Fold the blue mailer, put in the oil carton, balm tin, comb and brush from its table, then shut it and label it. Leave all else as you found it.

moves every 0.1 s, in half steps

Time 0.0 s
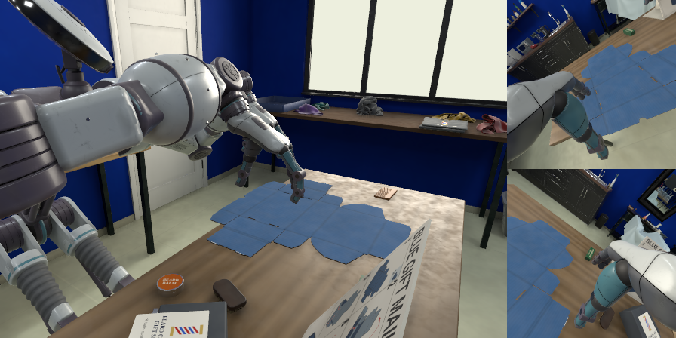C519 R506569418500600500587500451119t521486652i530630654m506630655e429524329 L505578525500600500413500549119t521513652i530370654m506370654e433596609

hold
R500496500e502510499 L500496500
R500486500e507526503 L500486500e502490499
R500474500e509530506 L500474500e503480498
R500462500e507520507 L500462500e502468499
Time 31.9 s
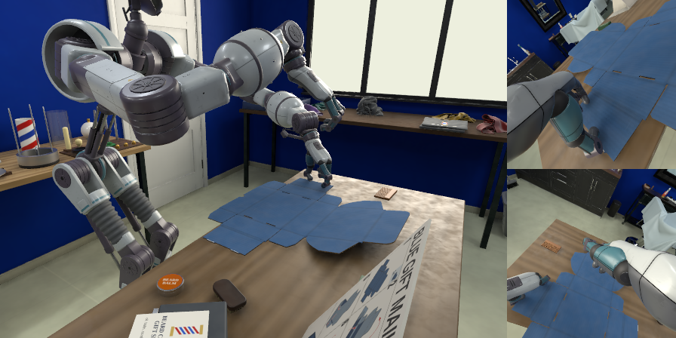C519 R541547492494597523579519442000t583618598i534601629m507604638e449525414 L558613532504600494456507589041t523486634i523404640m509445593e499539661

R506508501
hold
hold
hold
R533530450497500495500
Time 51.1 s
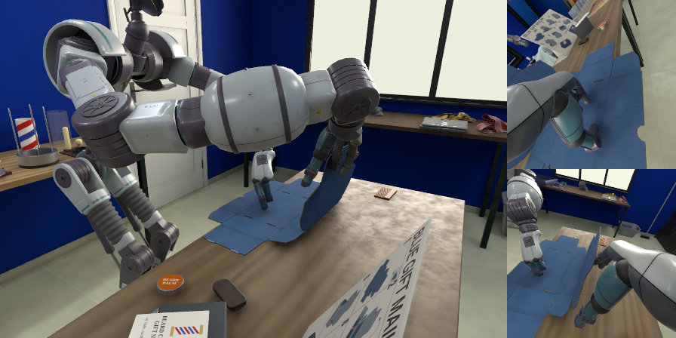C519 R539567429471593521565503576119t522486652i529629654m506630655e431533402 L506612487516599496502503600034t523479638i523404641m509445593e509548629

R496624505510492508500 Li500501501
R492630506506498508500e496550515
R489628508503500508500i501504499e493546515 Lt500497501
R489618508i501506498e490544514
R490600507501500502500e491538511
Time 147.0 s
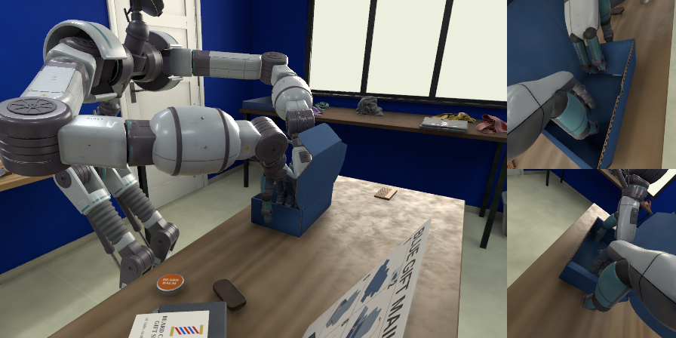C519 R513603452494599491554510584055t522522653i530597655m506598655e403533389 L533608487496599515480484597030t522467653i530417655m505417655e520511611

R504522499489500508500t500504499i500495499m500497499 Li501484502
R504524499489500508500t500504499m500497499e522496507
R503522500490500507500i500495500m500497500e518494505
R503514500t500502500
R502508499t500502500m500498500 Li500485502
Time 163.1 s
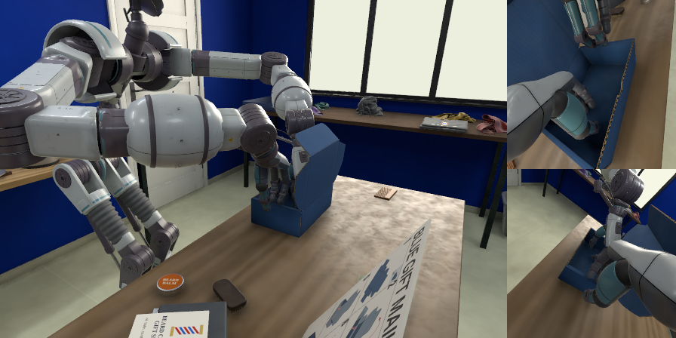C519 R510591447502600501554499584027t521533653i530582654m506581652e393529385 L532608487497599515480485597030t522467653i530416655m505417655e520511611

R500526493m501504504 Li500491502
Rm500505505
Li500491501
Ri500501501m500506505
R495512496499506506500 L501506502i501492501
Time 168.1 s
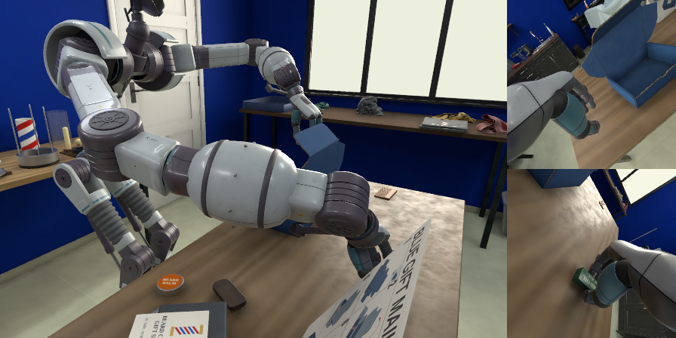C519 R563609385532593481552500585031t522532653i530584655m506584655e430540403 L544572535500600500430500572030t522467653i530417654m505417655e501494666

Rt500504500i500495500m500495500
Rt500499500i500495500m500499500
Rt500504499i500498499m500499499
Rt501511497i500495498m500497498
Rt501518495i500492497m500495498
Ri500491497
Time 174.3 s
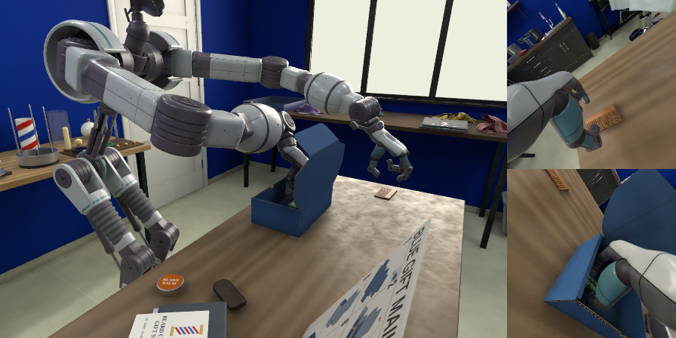C519 R535608487480593469584500446041t521527653i530589654m505588655e458535425 L615599513500600500421500561034t523480639i523404641m508446593e520515611

hold
hold
Ri500501501
hold
Ri500500501
hold
Ri500499500
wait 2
R496466501502500499500
R490428502505498497500i500499500e491470480
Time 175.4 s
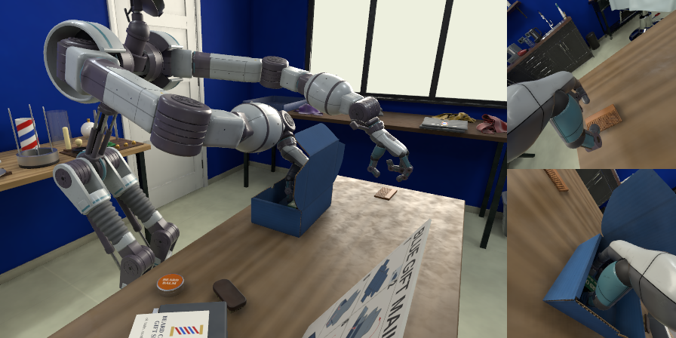C519 R535606487480593469584500446041t521527653i530590655m505588655e458534425 L615599513500600500421500561034t523480639i523404641m508446593e520515611

R477398506511494495500i500498500e480454465
R461394503515494494500t500498500i500501500m500502500e468456454
R449424480513496494500t500495500i500505500m500506500e450470442
R442464448509500496500t500492500i500509500m500509500e431484433
R434486424508502497500t500489500i500510500m500511500e410492424
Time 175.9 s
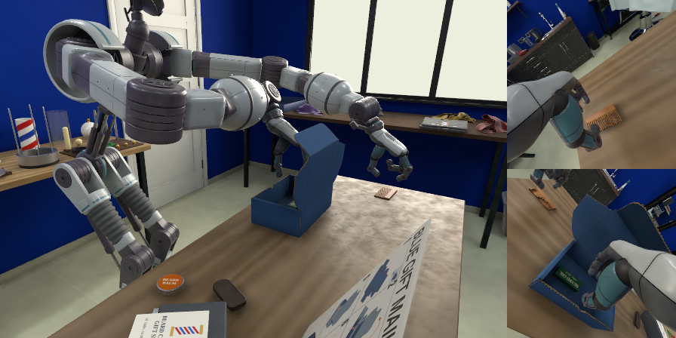C519 R524585483487597478586500449050t521523653i530594655m505593655e446525411 L615599513500600500421500561034t523480639i523404641m508446593e520514611

R430488410508502497500t500488500i500511500m500511500e394486418
R422488399508502497500t500490500i500509500m500509500e374480415
R416488391508502497500e355482419
R415490386509502496500e342478428
R414492384508502494500e333472439
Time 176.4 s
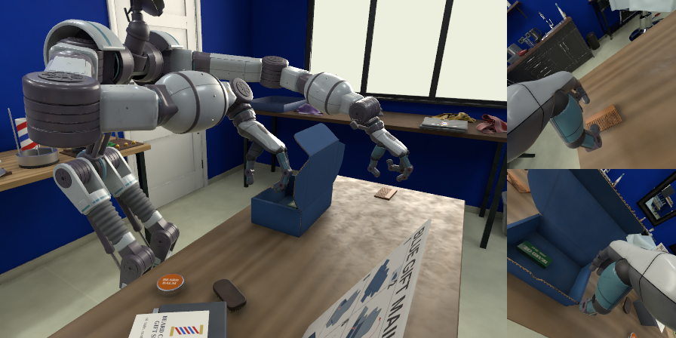C519 R504582455491599485585500448074t521511653i530605655m505606655e411520389 L615599513500600500421500561034t523480639i523404641m508446593e520514611

R414494384507502495500e330468453
R416492383508502497500
R414494384508502497500
R415494386507502495500
R415500386507502495500
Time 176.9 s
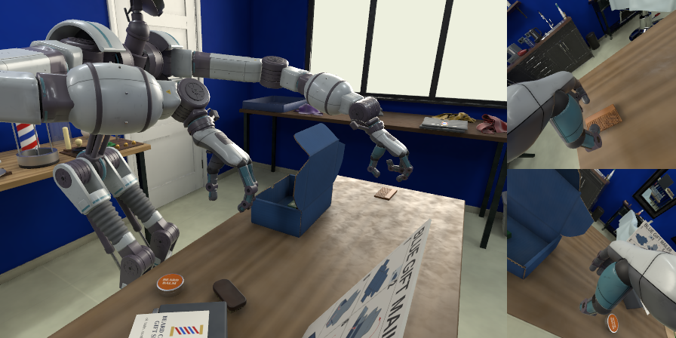C519 R481580424495600492585500447075t521510653i530606655m505606655e364512381 L615599513500600500421500561034t523480639i523404641m508446593e520514611

R412504386507502495500
R411510384507502495500
R412514386508502494500e366462538
R424520402507502495500
R442528424507502495500
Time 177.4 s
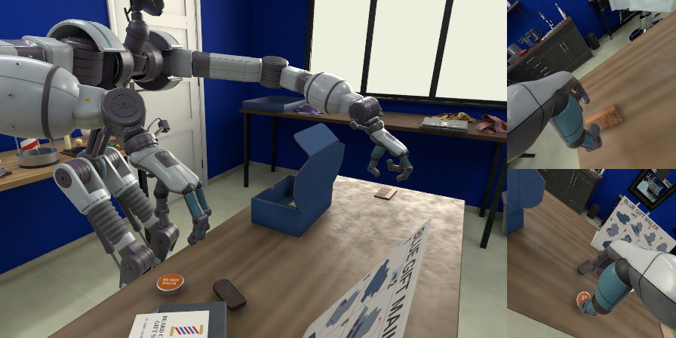C519 R458583395499600498584500445075t521510653i530606655m505606655e326501389 L615599513500600500421500561034t523480639i523404641m508446593e520514611

R466558455
R490582482
R502566499
R501528502
R498502501
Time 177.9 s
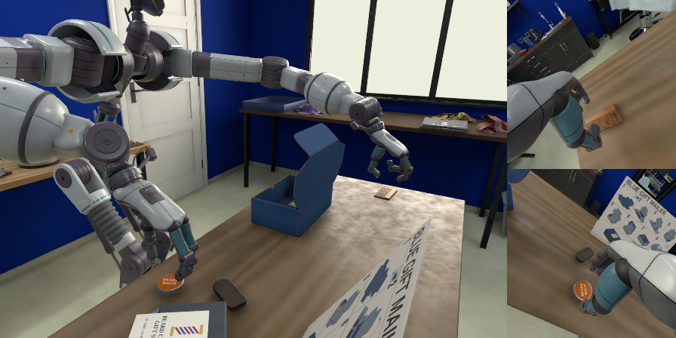C519 R454597389500600500584501445075t521510653i530606655m505606655e325501389 L616599513500600500421500561034t523480639i523404641m508446593e520514611

hold
R500498500
hold
hold
R504500499
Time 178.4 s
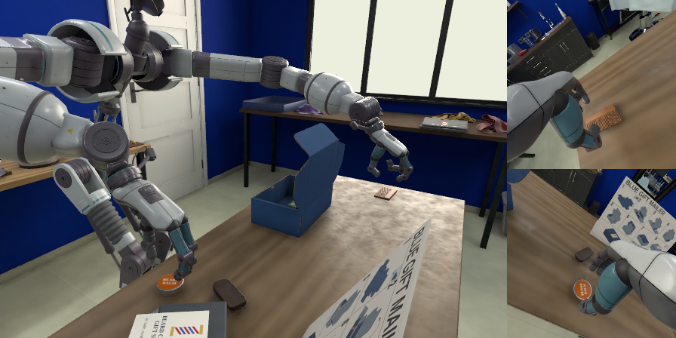C519 R454597389500600500584500445075t521510653i530606655m505606655e325501389 L615599513500600500421500561034t523480639i523404641m508446593e520514610

hold
hold
hold
R499528498 L501534502500502500500
R499552498 L501566502
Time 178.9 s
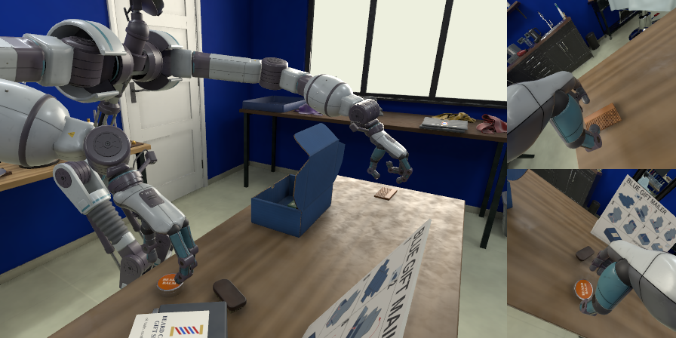C519 R454601389500600500583500445075t521510653i530606655m505606655e326501389 L615603513500600500421500561034t523480639i523404641m508446593e520516610

R502550499 L500568500500502500500
R503532500 L503540500
R498522501 L500528503e500510493
R497520502t500504500i500499500m500498500 L498526501t500498497i500502497
R498516501t500508500i500496500m500495500 L500518500t501495494i502505495
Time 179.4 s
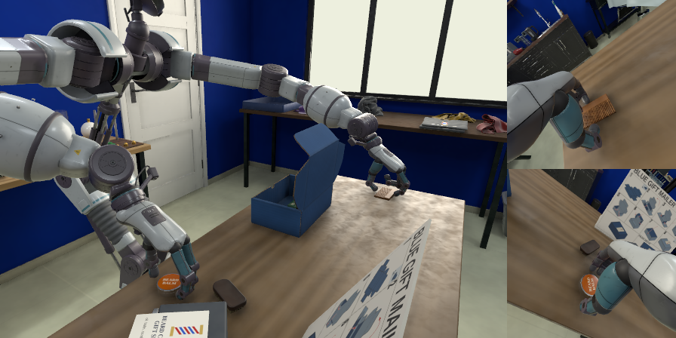C519 R454609389500600500584500445073t521512653i530605655m505605655e329503387 L615613513500600500421500562033t523479638i524405639m508446593e519523607

R502510499 L499512498t501492494i502508495
R502506499i500496500m500495500 L499508498t501490496i502510497
Rt500503500i500495500m500495500 L500504500t500500502i499500500
Rt500503500m500495500 L500506500i500502500m500500498
R500502500t500503500i500495500m500495500 Lt499500502m501500497
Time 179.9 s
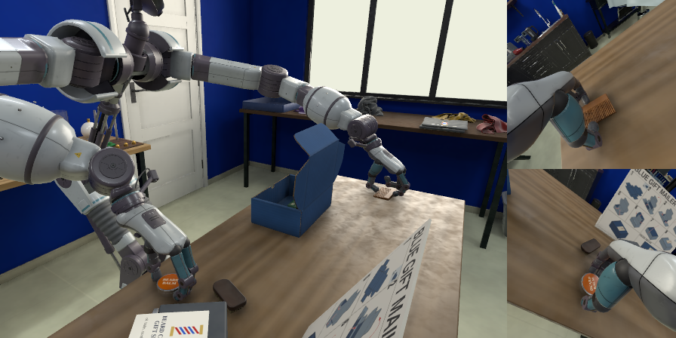C519 R454610389500600500584500445058t521519653i530598655m505597655e330503387 L615614513500600500421500562028t524476636i524409636m508446592e519524607

Rt500503500i500495500m500495500 L498508501t500498500i501503499m501500496
Rt500503500i500494500m500495500 Lm500500497
Rt500504500i500494500m500495500 L501510502m500500497
Rt500504500i500494500m500495500 Li500502499
Rt500499500i500499500m500494500
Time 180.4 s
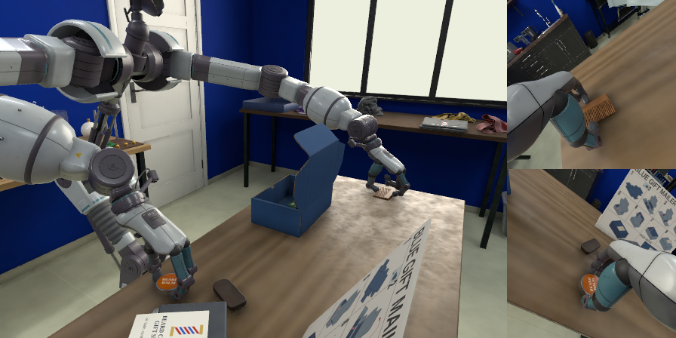C519 R454610389500600500584500445049t521521654i530592655m505590655e330503387 L615615513500600500421500562028t524475635i525409636m509446587e519524606

Rt500503499i500497499m500499499 L500510500
Rt501510499i500493499m500498499
Rt501517497i500490498m501497498 L501510502
Rt501518497i500489498m501496499
Rt501518497i500488498m501494499
Rm500494499
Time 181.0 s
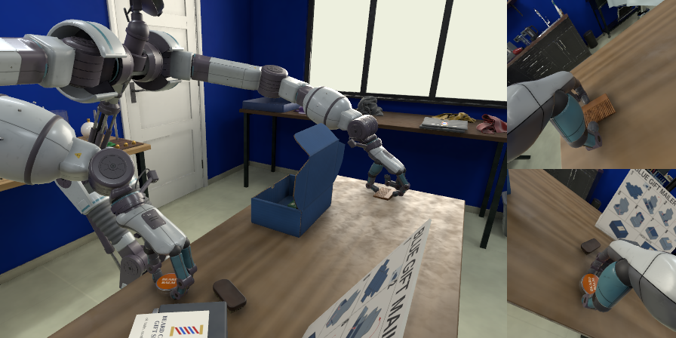C519 R454610389500600500584500445047t521523653i530591655m506589654e330503387 L615615513500600500421500562028t524475635i525409635m509446587e519524606

hold
R503498500
R503484500 L501504502
R502464499 L501496502
R500436500 L498488501t500497498i500503499
R501412502e468490513 L498474501
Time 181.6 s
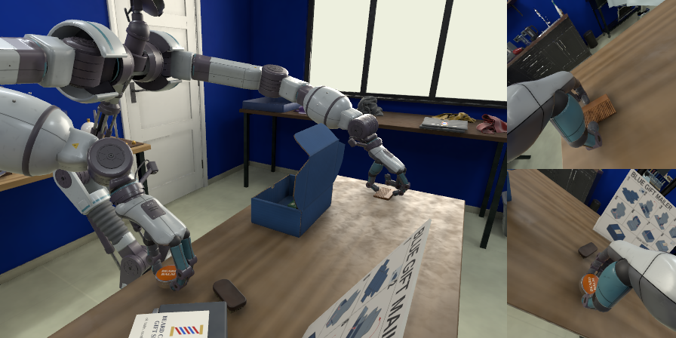C519 R455602389500600500584500445047t521523653i530591655m506589654e327501388 L615614513500600500421500562027t524475635i525410635m509446587e519523607

R503400508 L500454500t500497497
R514402520 L500434500t501495498i501505499m500500499
R540430550 L500414500i501506499m500500498e505448518
R567462582 L500402503t500494498e505440521
R584482602 L489404505i501507498m500499498e500440534
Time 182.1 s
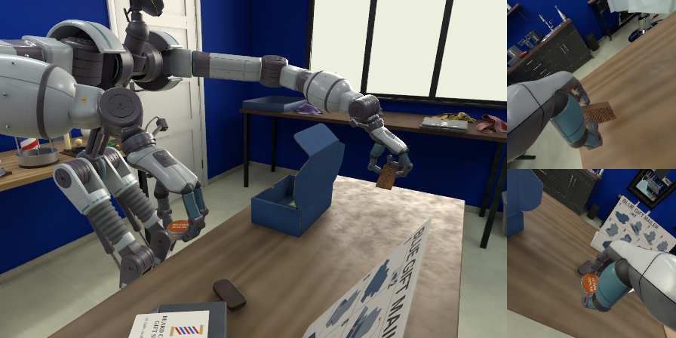C519 R462581399500600500583500445047t521523653i530591655m506589654e330502387 L615594513501600500421501562027t525474633i525409636m509446586e520512612

R590488608 L466420511t500493498i501508497m500499498e497444548
R587496610 L427442522501498502500e490446576
R585500611 L388464532501496502500t500492498i501509497m500500497e481452599
R586504616 L374480537498496501500e477462599
R590506618 L376488536500496503500t500491498i501510497m500500497e474472589
